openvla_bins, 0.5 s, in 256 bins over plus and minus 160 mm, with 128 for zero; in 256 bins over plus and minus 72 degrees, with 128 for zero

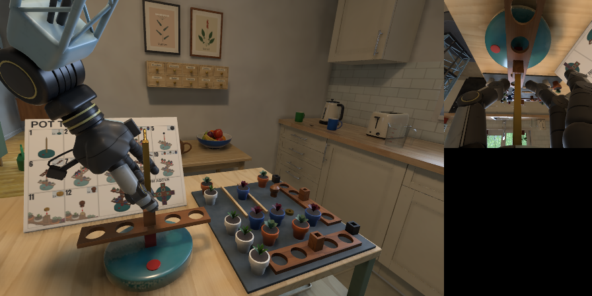R -157 99 470, 41 78 47, -40 -31 86, 31, tips 0 -29 176, 30 100 174, 0 25 178, -30 100 174. Camera 399, 5 -95 -29

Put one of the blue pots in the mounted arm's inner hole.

168 57 122 122 112 137 108 128 119 128 128 140 119 128 137 128 128 140 118
